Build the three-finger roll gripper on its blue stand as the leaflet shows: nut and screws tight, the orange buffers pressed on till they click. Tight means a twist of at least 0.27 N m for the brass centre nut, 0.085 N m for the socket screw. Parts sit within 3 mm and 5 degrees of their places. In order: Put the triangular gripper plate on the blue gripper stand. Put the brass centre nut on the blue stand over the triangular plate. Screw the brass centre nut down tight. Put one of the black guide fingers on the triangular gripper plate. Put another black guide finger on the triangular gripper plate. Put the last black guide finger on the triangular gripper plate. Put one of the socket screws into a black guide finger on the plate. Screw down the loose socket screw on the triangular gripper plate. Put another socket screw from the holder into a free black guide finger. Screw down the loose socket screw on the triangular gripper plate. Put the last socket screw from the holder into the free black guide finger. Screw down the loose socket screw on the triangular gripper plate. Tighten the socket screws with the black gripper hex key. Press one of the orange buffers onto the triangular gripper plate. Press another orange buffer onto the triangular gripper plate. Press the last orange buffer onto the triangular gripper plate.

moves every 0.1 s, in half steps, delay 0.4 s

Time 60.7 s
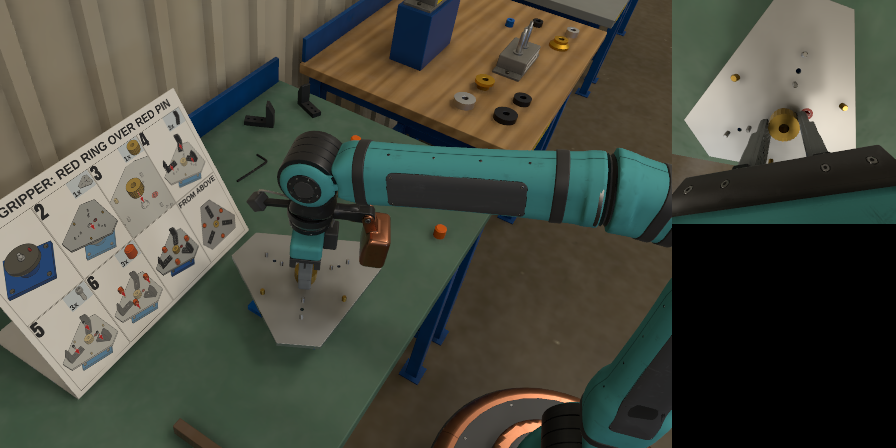C546 R503687402500600500507500600037

R503496499500430500500
R503496497500396500500
R503498499500380500500
R503498499500372500500
R503498499500370500500
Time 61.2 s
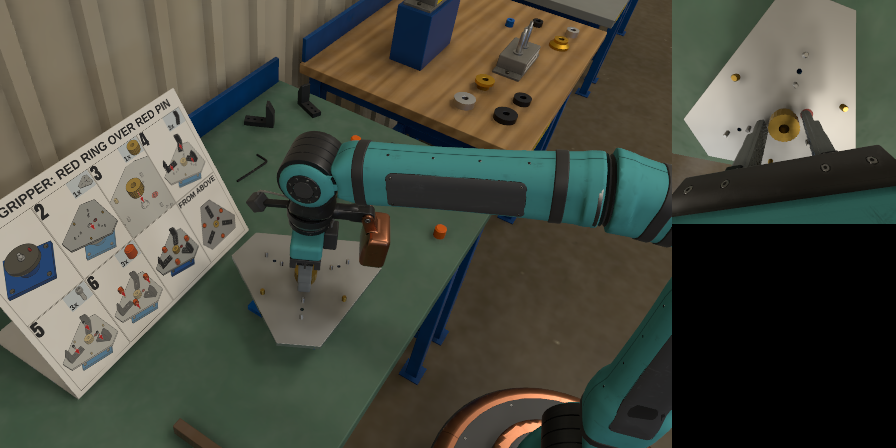C546 R503687402500600500502500600047

R503496499500370500500
R503496499500370500500
R503496499500370500500
R503498499499370502500
R503498499499370502500
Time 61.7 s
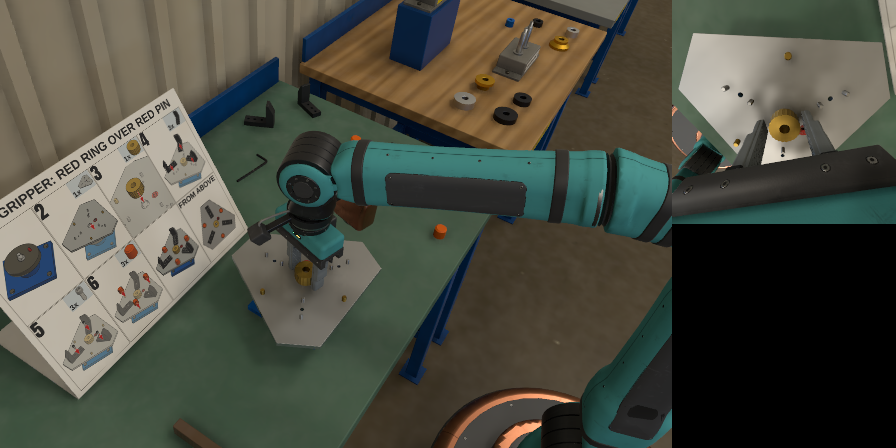C546 R503687402500600500432500573047

R504498502499370502500
R502496501500370500500
R503496499500370500500
R503498499500370500500
R504498500499370502500
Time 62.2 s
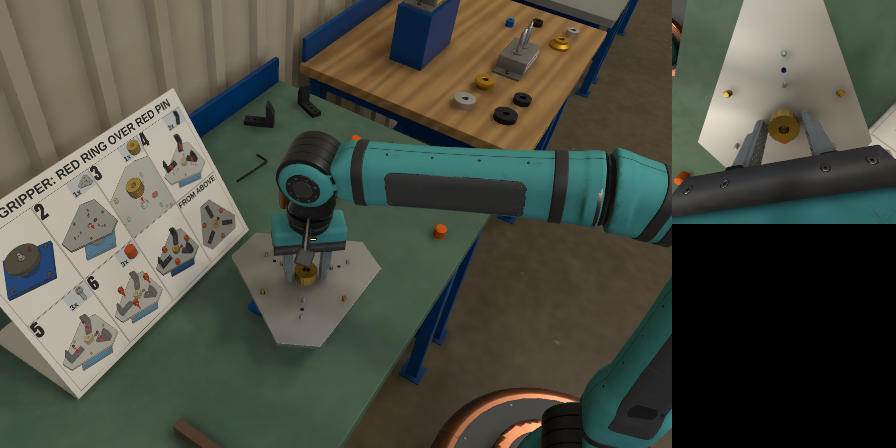C546 R503687402501600500402501482047

R504498502499372502500
R502496501499372502500
R503498499500394500500
R503498499500436500500
R503498499500474500500
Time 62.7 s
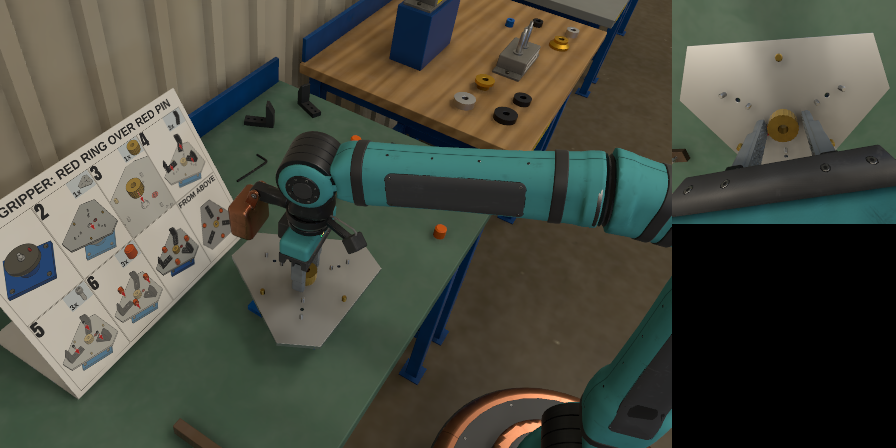C546 R503687402501600500461501408047

hold
R503496499500500500460
R503496499500500500460
R503496499500500500460
R503496497500500500490
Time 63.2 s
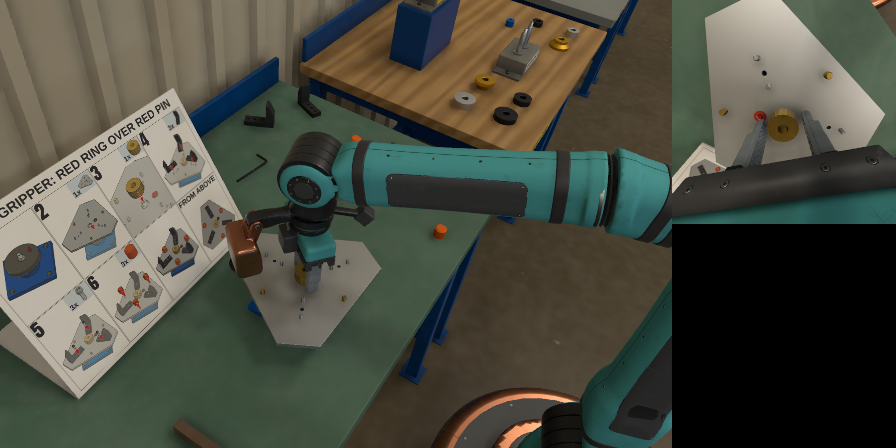C546 R503687402500600500537500407047

R503496497500500500490
R503496497500500500490
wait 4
R503496497500544500504
R503498497500588500500
R503498497500622500500
R503498497500630500500
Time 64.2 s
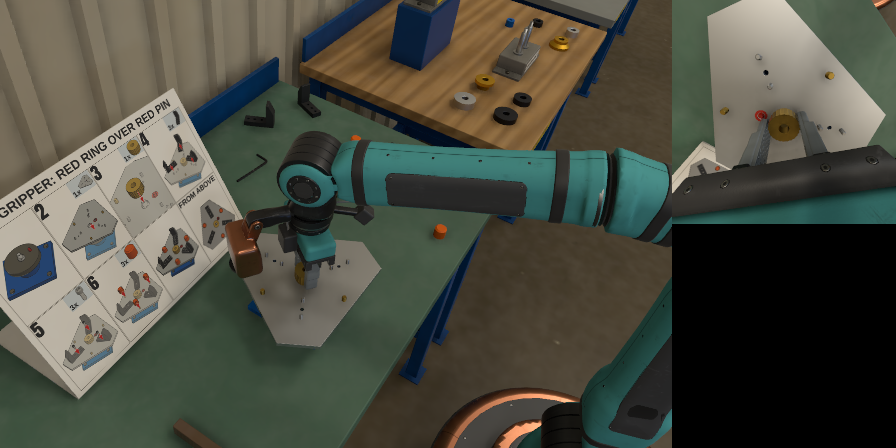C546 R503687402500600501537500407036

R503498497499632502500
R503498497499632502500
R503498497500632500500
R503498497500632500500
R503498497500632500500
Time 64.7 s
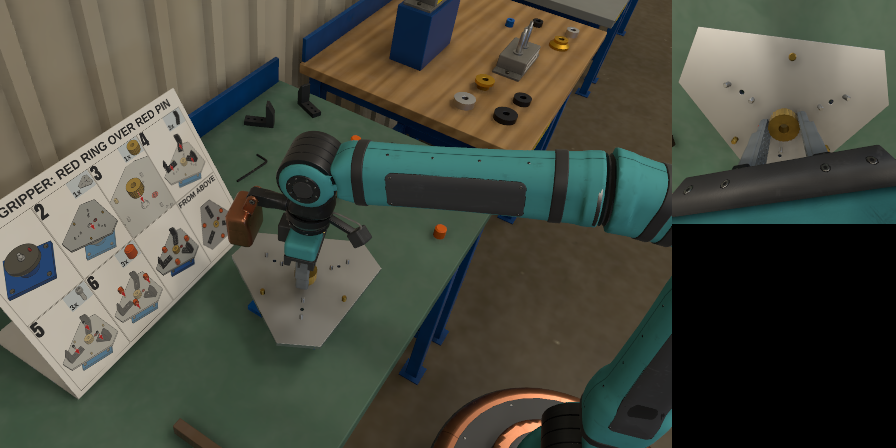C546 R503687402500600500477500403037

R503498497500632500500
R503498497500632500500
R503498497500632500500
R503498497500634500500
R503496499500460500504
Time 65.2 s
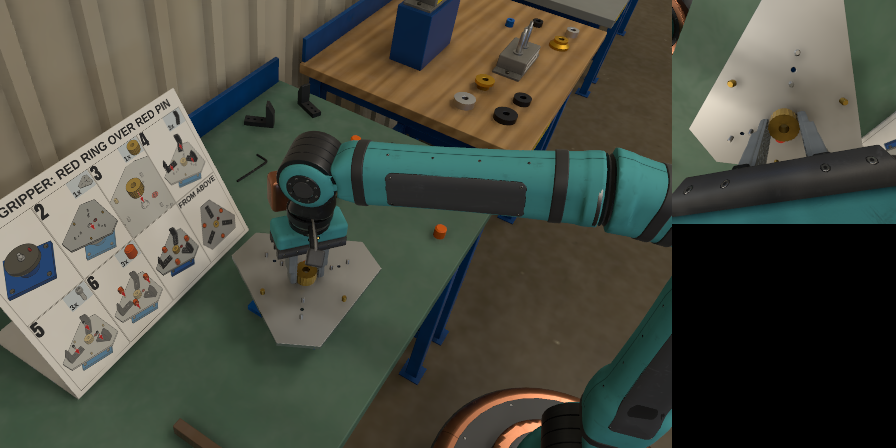C546 R503687402500600500403500475037

hold
R504496502500396500504
R504496502500436500504
hold
R502496501500508500490
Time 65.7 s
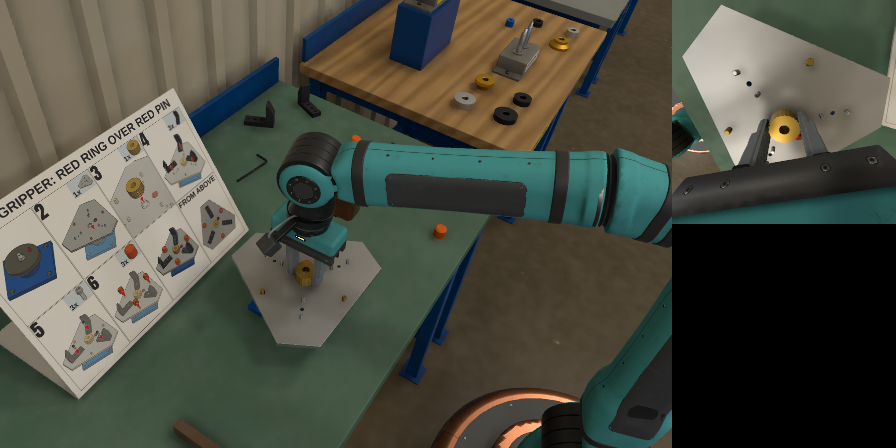C546 R503688402500600500410500543037

R504496500500534500500
R504496500500550500500
R504496500500550500500
R504496500500538500500
R504496500500528500500
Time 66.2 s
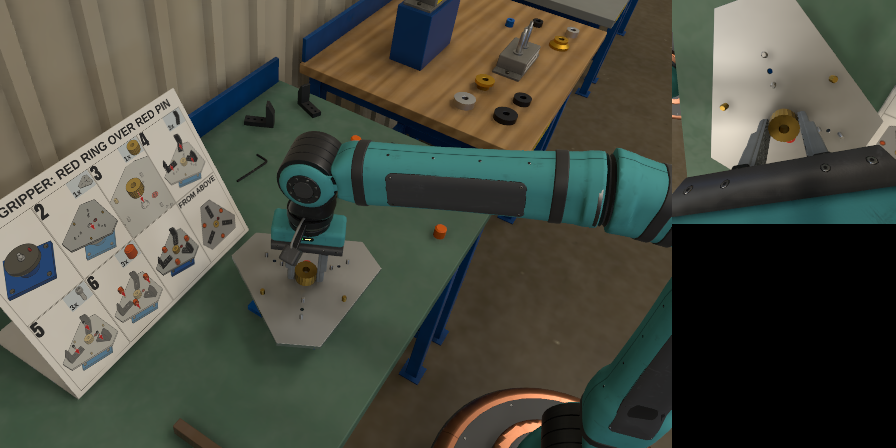C546 R503688402500600500400500508037

R504496500500522500500
R504496500500520500500
R504496500500516500500
hold
hold
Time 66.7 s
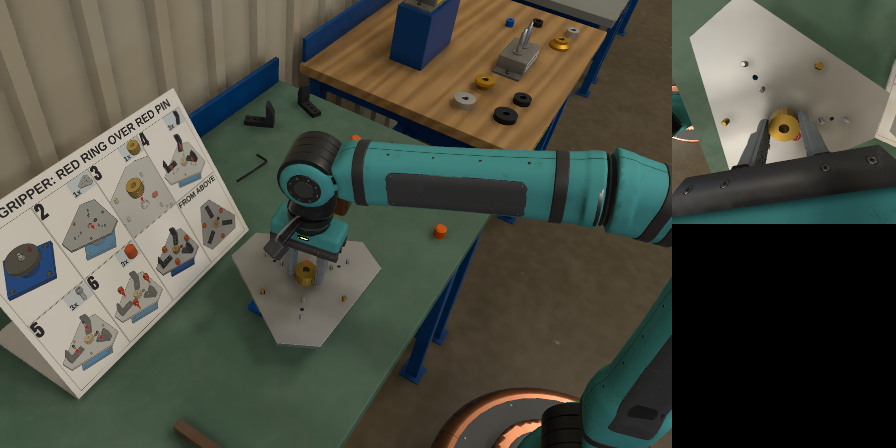C546 R503687402500600500407500536038

hold
R503498499500508500500
R503498499500512500500
R503498499500512500500
hold
hold
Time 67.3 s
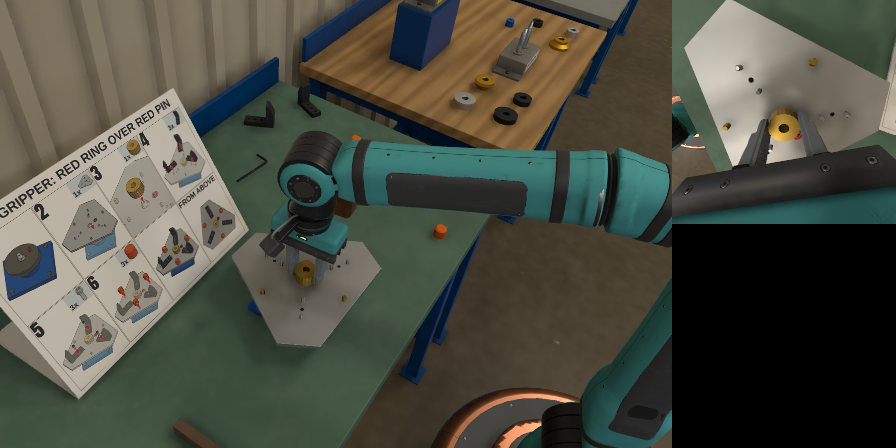C546 R503687402500600500410500544037

hold
R504496500500508500500
R504496500500514500500
hold
hold
hold
